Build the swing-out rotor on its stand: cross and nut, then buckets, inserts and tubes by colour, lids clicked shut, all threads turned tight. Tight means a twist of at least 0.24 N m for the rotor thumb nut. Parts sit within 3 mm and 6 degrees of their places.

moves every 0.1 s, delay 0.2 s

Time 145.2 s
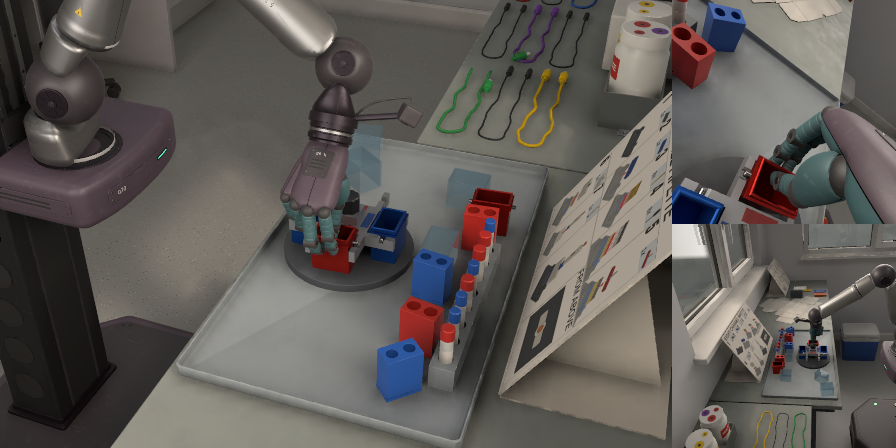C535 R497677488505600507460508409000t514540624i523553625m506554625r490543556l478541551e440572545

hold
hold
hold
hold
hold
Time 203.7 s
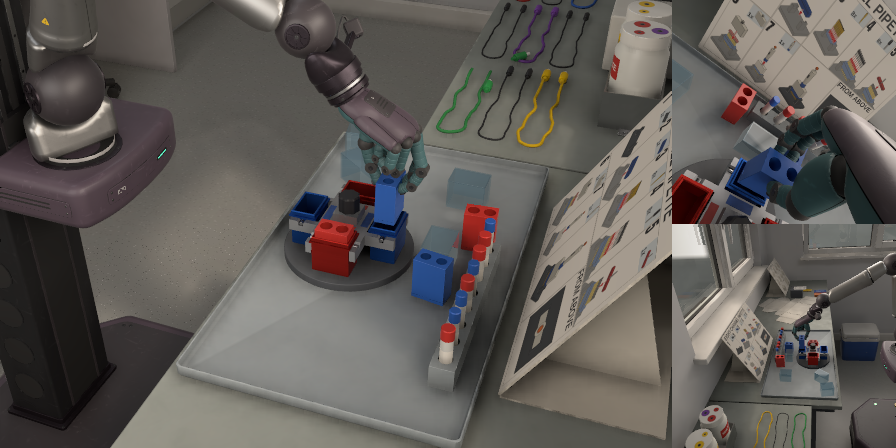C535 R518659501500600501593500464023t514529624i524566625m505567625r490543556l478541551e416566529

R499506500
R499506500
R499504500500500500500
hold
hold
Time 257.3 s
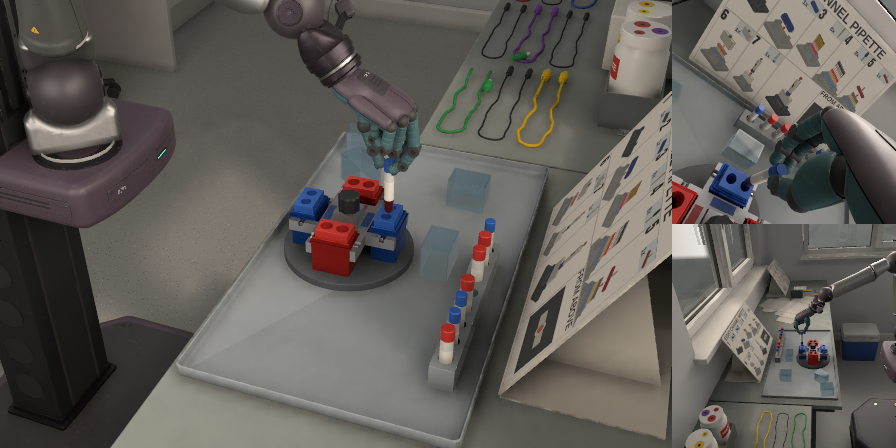C535 R517650498504600499593496465007t516535624i524558625m506556626r490543556l478542551e408566522

R498501501498500501500
R498502501
R498506501
R498510501499499500500
R499517501
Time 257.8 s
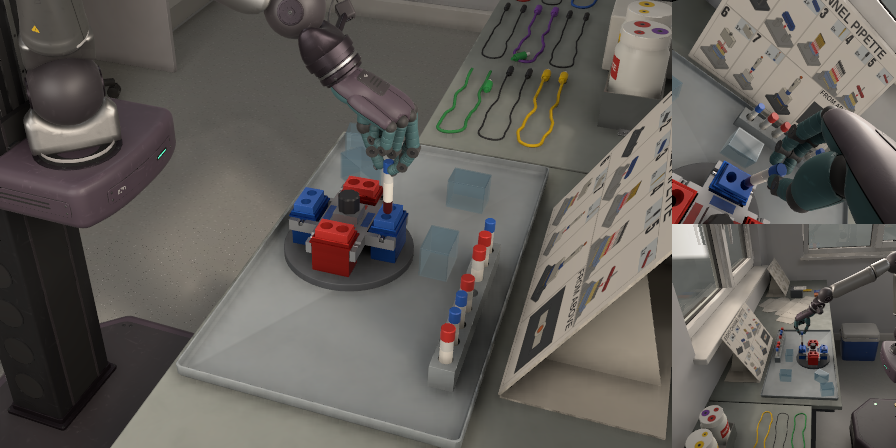C535 R517651498503600497593496465007t516535624i524558625m506556626r490543556l478542551e408566522

R499524500
R499529500500500500500
R499531500
R499527500
R499521500
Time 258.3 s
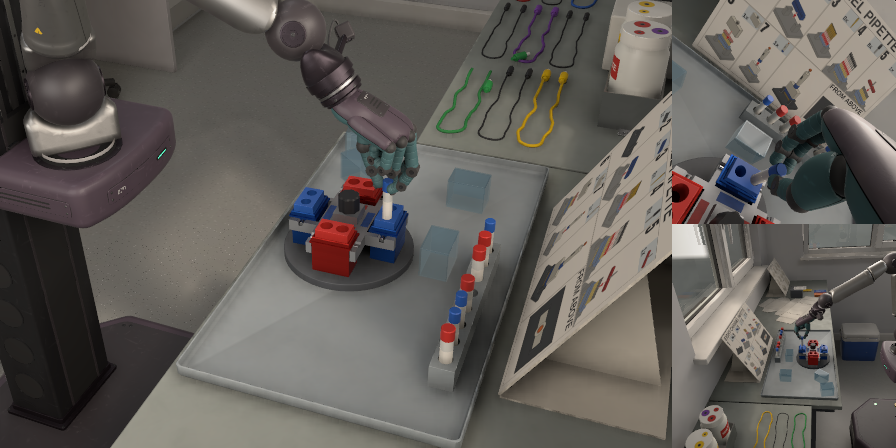C535 R517661498503600497594496465007t516535624i524558625m506556626r490543556l478542551e412567521

R499513500
R499507500
hold
hold
hold
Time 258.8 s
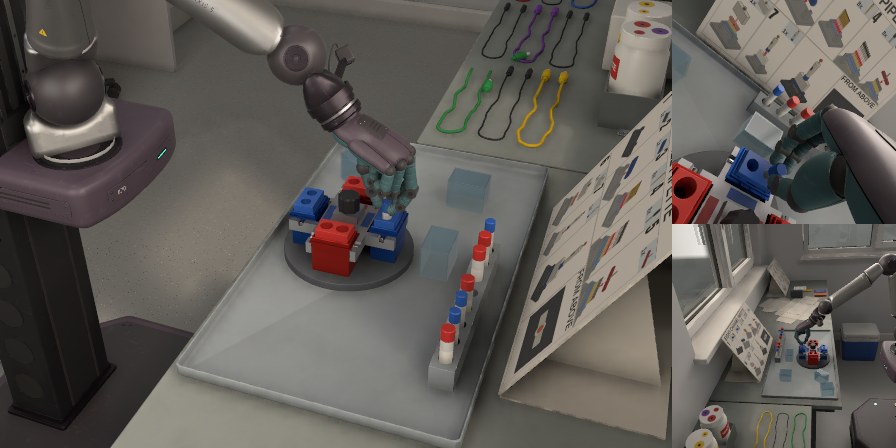C535 R517667498503600497594496465007t516535624i524558625m506556626r490543556l478542551e415568520

hold
hold
Rt499509497m500494497
Rt499510497
Rt499511497m499493497
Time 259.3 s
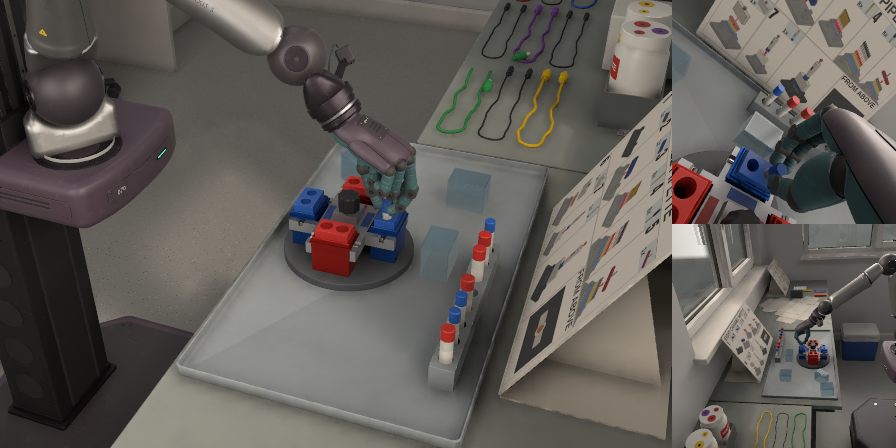C535 R517667498503600497594496465007t515535624i524558625m506556626r490543556l478542551e415568520

hold
hold
Ri499496499
Rt500509497i500497499m500494497
Rt500504499i500499500m500498499
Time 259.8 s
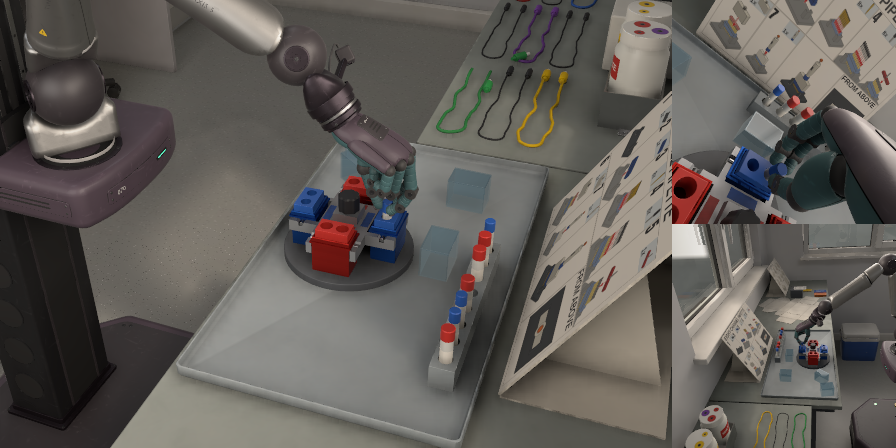C535 R517667498503600497594496465006t515536624i523558625m505556626r490543556l478542551e415568520

Rt500499500i500501500m500501500
Rt500497500i500503500m500503500
Rt500495500i500505500m500505500
Rt500486500i501515500m500516500r500499502l500499501
Rt500483500i500516500m500519500r500498506l501498505
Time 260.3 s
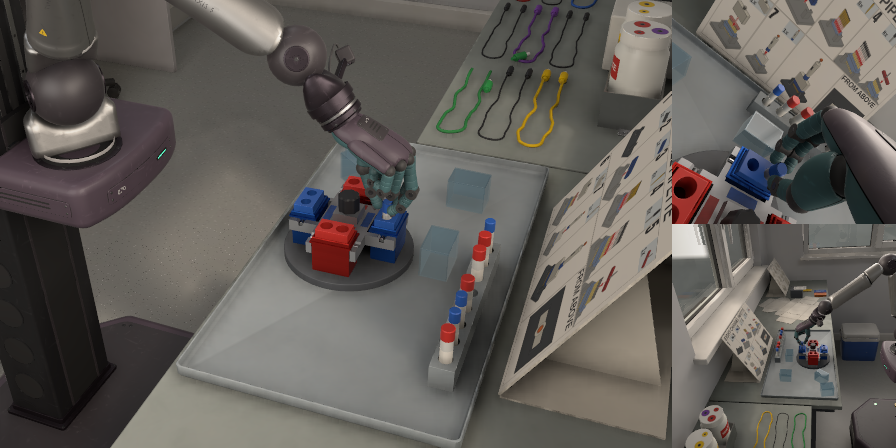C535 R517667498503600497594496465012t515533624i524561625m506559626r490543556l478542551e416568520

Rt500487500m500514500r500499505l500499504
Rr500499503l500499503
Rm501501500r500498503l500500502
Rr500498503
Rr500499503l501500502
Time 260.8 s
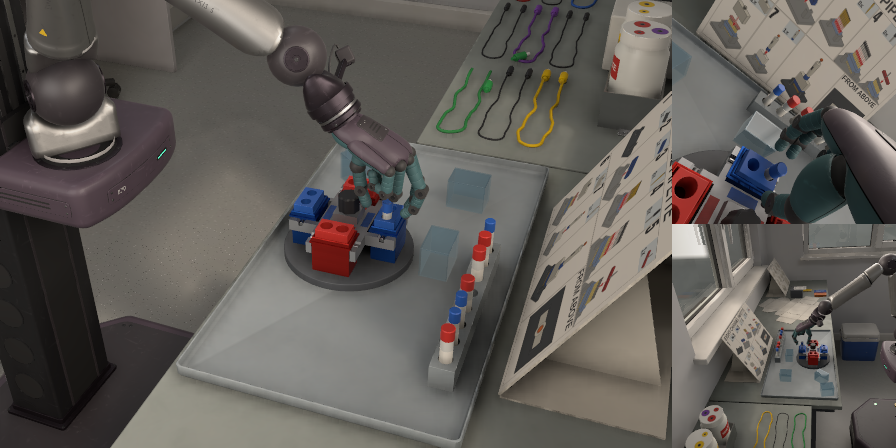C535 R517667498503600497594496465044t515517624i524577625m506577626r490540562l478540556e415568520

R499499500
R499494500r500501502l500500502
R500487500
R504478498
R511473496501500500500
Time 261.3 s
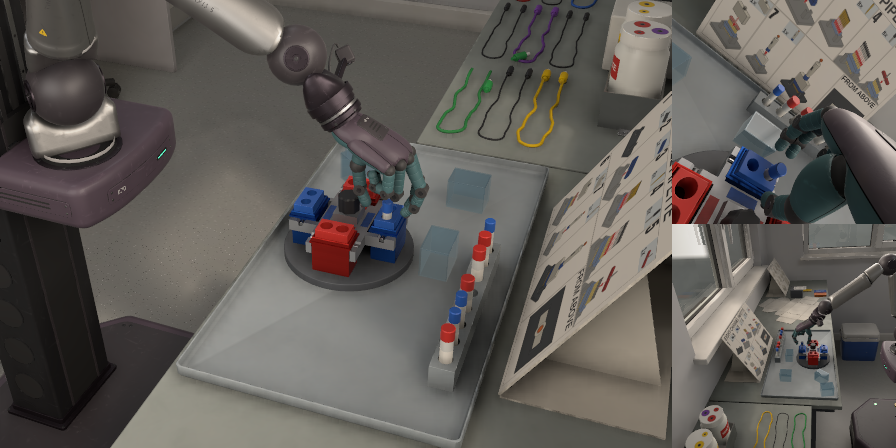C535 R517666498503600497594496465045t515517624i524577625m507577626r490540566l478540559e415568520

R523480491501500501500l501499501e509509484
R536491488e524517475
R547504484501500501500e537525470
R553511482502500501500
R554515481
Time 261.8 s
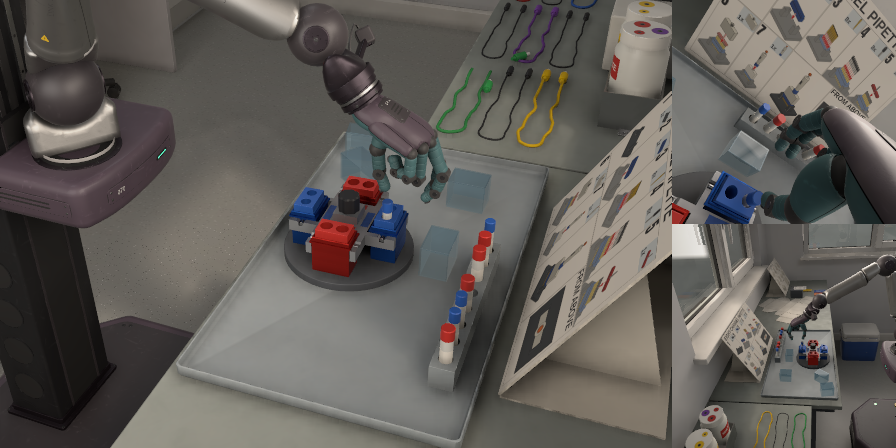C535 R528659495502600498594498465045t515517624i524577625m507577626r490540566l479539560e420572514

R551516482501500501500
R542513485
R532510489
R520505493500500500500
hold
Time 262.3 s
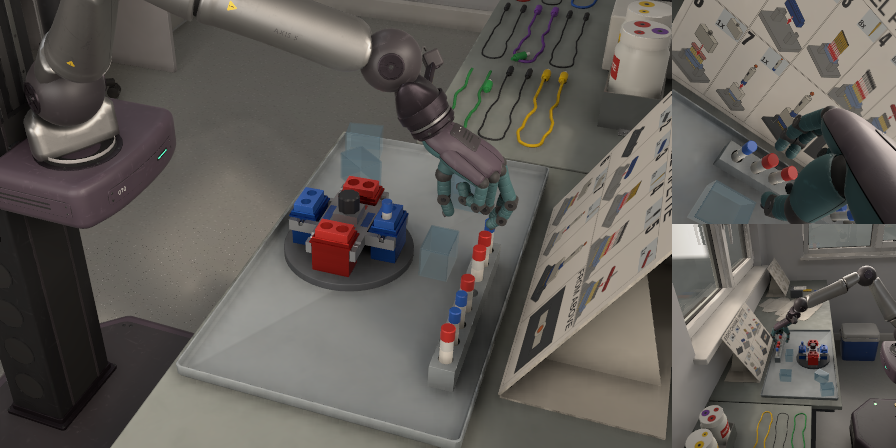C535 R547665488500600500594500465045t515517624i524577625m507577626r490540566l479539560e437585505

hold
hold
hold
R499500500
R499502500t500510500i500491500m500490500
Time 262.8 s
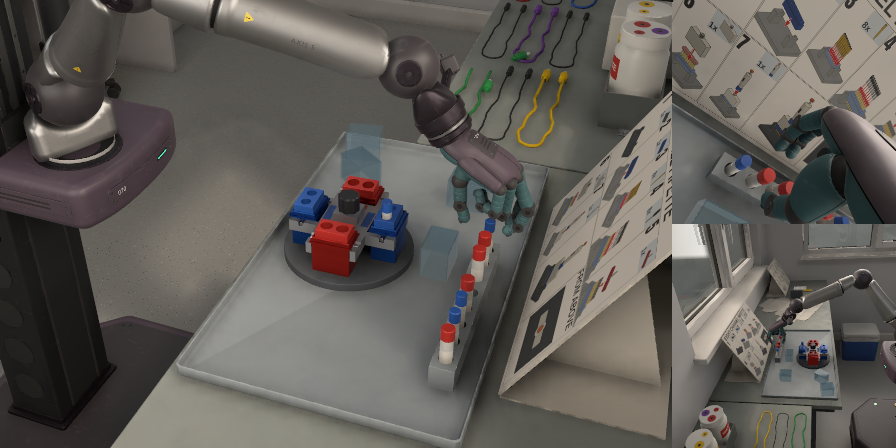C535 R550666487500600500594500465045t515517624i524577625m507577626r490540566l479539560e439587504

R499507500t500512500i500488500m500487500
R499513500t500512500i500488500m500487499
R499518500t500511500i500488500m500491499
R499518500t500509500i500495500m500494500
Rt500503500i500494500m500495500
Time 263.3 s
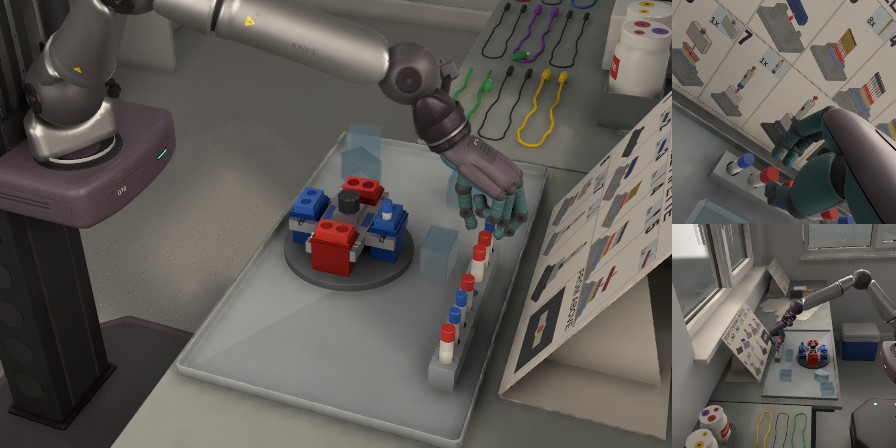C535 R550670487500600500594500465018t515530625i524563626m507562625r490540566l479539560e440588504

R499504500i500498500m500499500
Rt500504498i499496499m500498499r500500499l500500499
Rt501510496i499496498m500498498r500500497l500500497
Rt501512496i499495498m499497498l501500497
Rr500500497
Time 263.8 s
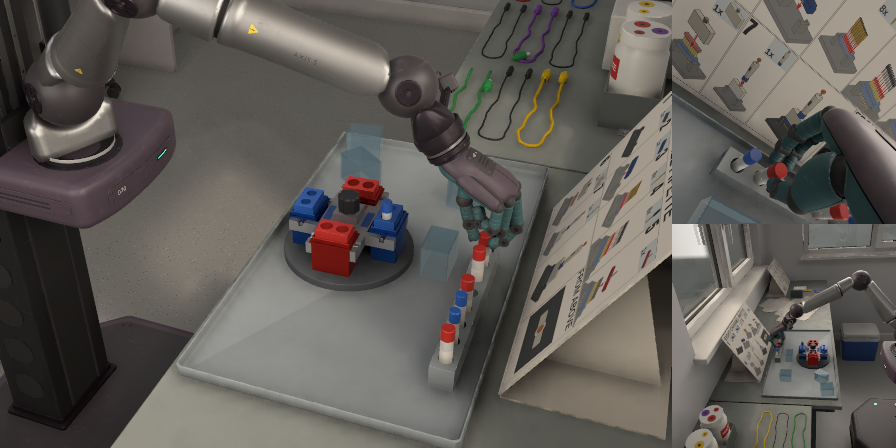C535 R550672487500600500594500465011t515533624i524559625m507559625r490540565l479539559e441589504

Ri499494498m500495498r500500497l501501497
hold
Rr500500497
R499496500r500500497l500500498
R499489500
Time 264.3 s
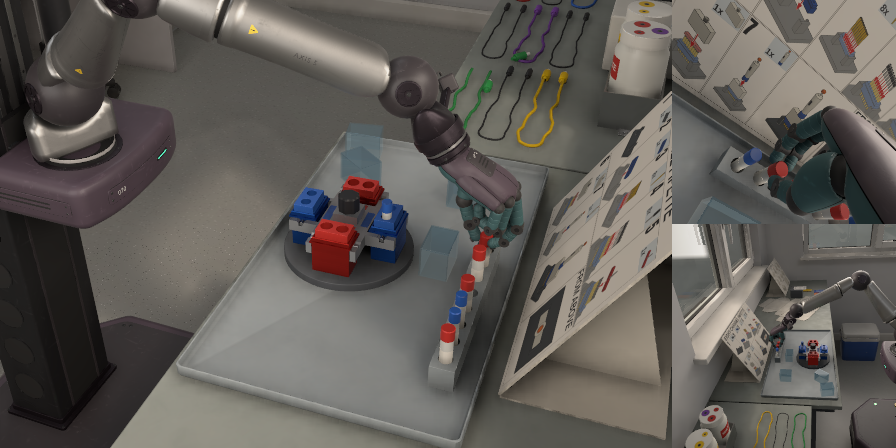C535 R550672487500600500594500465010t515534624i524559625m507559624r490540561l479540555e441589504

R499478500r500501497l500500498
R498464501
R495454503500501499500e486488504
R488450508i498494498r499501499l500501499
R479455516
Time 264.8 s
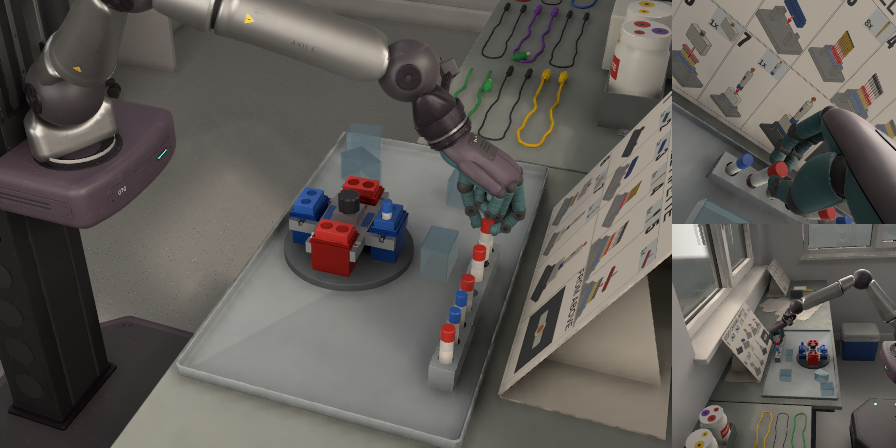C535 R550663487500600500594500465010t515534624i524559625m507559624r490541557l479540552e438586505

R468467526500500499500
R459480534r500502499l500501499
R453491539500500499500
R450497541499500499500
R449500541
